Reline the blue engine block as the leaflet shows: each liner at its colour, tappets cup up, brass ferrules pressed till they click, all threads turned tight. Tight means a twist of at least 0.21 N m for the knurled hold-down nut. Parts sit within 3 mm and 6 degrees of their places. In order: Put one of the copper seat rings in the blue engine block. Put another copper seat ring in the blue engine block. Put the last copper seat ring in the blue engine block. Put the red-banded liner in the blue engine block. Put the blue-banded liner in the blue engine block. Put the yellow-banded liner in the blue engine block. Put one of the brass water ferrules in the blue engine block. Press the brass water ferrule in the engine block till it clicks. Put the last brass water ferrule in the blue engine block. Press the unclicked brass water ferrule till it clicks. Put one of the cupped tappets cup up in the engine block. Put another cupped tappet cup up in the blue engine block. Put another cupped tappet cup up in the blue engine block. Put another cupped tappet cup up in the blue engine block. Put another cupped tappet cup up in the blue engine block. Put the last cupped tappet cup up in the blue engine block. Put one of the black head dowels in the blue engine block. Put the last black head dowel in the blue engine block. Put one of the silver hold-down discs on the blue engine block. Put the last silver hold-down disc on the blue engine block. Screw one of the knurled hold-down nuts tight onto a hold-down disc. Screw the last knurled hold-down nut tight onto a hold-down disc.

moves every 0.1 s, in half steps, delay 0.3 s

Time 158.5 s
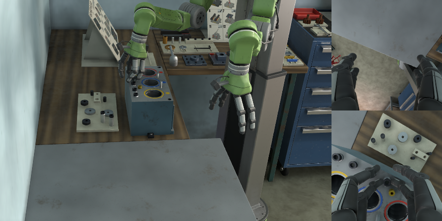C531 R477712669480597486440499580026t518479647i518521646m482516648r482485647e538669736 L560682554500600500448500586126t518574647i518426647m482426647r482574647e583644623

R470470489500518500500i500498500m500505499r500495499
R450488472500526500500m500504499
R434508459500532500500
R430530452500536500500
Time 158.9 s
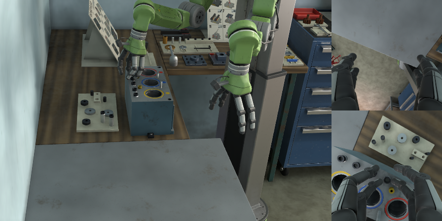C531 R475707669480597486444500583028t518478647i518522646m482518648r482483647e536667733 L560682554500600500448500586126t518574647i518426647m482426647r482574647e583644623

R434550451498540501500
R443566454500540503500
R454574458500538503500
R463578463497536503500m500499500
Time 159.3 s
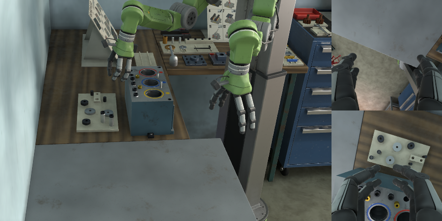C531 R462711660478597492465500594026t518479647i518521646m482521647r482479647e524667720 L560682554500600500448500586126t518574647i518426647m482426647r482574647e583644623

R471576469497534503500
R480562480497528503500
R488544489497520503500
R496524495
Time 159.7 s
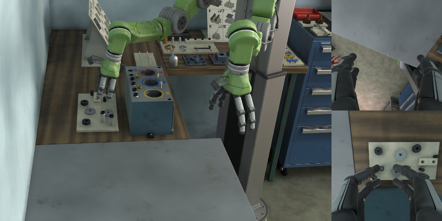C531 R452727651476597499492499600026t518479647i518521646m482521647r482479647e516667709 L560682554500600500448500586126t518574647i518426647m482426647r482574647e583644623

hold
hold
hold
R500506503
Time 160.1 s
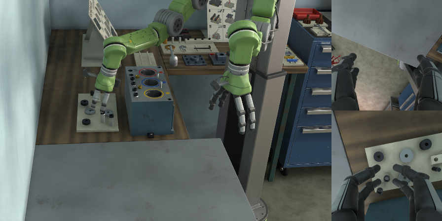C531 R449735648475597502504500600026t518479647i518521646m482521647r482479647e514668706 L560683554500600500448500586126t518574647i518426647m482426647r482574647e583644623

R500514503
R500520503
R500520503
R501518504
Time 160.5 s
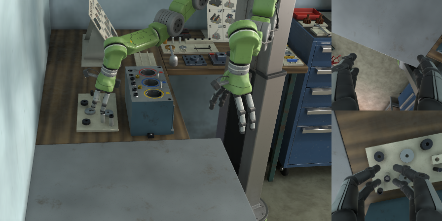C531 R449736648475597501504500600026t518479647i518521646m482521647r482479647e514668706 L560682554500600500448500586126t518574647i518426647m482426647r482574647e583644623

R500512503
R503506503
R501500502
hold
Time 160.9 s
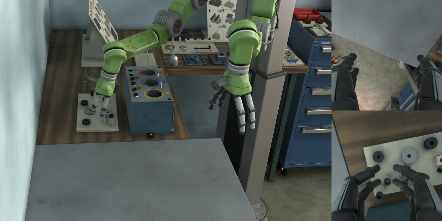C531 R449740648475597501504500600026t518479647i518521646m482521647r482479647e514669706 L560682554500600500448500586126t518574647i518426647m482426647r482574647e583644623

hold
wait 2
R500498503
hold
R500498503
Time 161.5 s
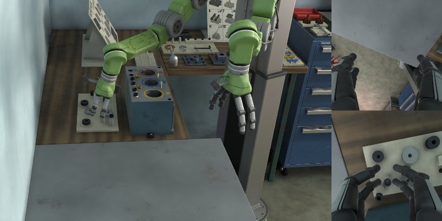C531 R449740648475597501504500600026t518479647i518521646m482521647r482479647e514669706 L560682554500600500448500586126t518574647i518426647m482426647r482574647e583644623

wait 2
Rm500492499r500508500
hold
Rm500492499r500508499
Rm500492499r500509498
Rm500491499r500510498
hold
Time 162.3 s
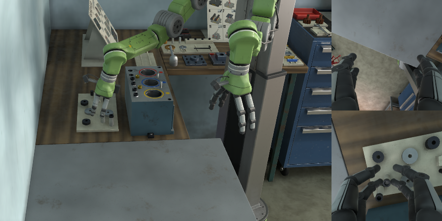C531 R449740648475597501504500600026t518479647i518521646m482516646r482484647e514669706 L560682554500600500448500586126t518574647i518426647m482426647r482574647e583644623

Rm500490497
Rm500490497
Rr500509497
hold
hold
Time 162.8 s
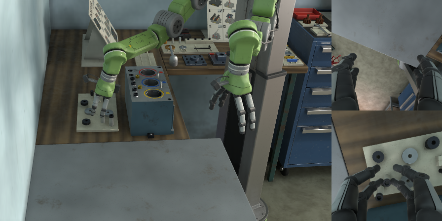C531 R449740648475597501504500600026t518479647i518521646m482515648r482485648e514669706 L560682554500600500448500586126t518574647i518426647m482426647r482574647e583644623

R501484504
R502466506
R507440518
R516422534
R523408549
R528404560e527482540
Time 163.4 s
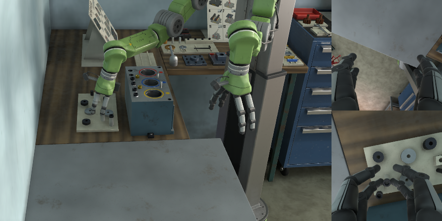C531 R449736648475597501504500600026t518479647i518521646m482515648r482485648e515668708 L560683554500600500448500586126t518574647i518426647m482426647r482574647e583644623

R533408569
R540416574
R548428578
R553440581
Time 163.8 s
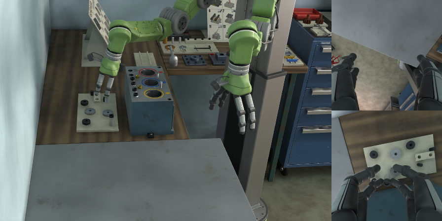C531 R454717659474597500504501600026t518479647i518521646m482515648r482485648e522666718 L560682554500600500448500586126t518574647i518426647m482426647r482574647e583644623

R560462580503502497500
R564484572
R553502552
R539510533
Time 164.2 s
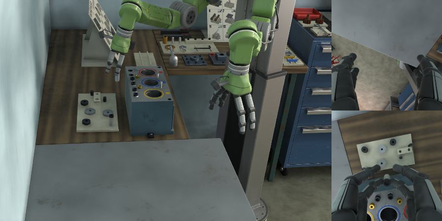C531 R464703675474597500504501600026t518479647i518521646m482515648r482485648e533665730 L560682554500600500448500586126t518574647i518426647m482426647r482574647e583644623

R521510516
hold
hold
hold
